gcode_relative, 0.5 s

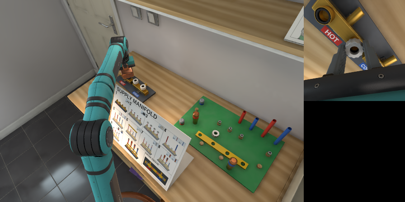R 611 609 77, 0 0 -100, 90 -43 0, 33. Base. Camera 269 -177 833, 32 54 -78, 76 -64 -13

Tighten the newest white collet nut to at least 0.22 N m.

G91 G1 X-0.3 Y0.0 Z-0.1 A0.0 B0.0 C2.2 S48.0
